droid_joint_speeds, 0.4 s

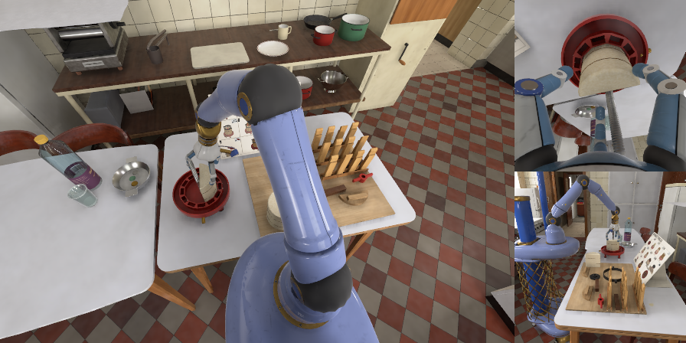R joints -12 36 9 98 9 42 -119, 518 211 184, 0 21 -98, -68 72 15, 93, tips 0 -52 147, 51 30 147, -45 26 147. Torso joints 578. Base. Head -13 54. Camera 11 135 832, 57 -13 -81, -22 -97 0

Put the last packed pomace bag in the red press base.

[0.01, -0.12, 0.01, -0.04, -0.01, 0.15, 0.04, 0.37, 0.000, 0.000, 0.000, -0.008, -0.004, 0.000, 0.000, 0.000, 0.000, 0.000, 0.000, 0.000, 0.000, 0.00, 0.00]
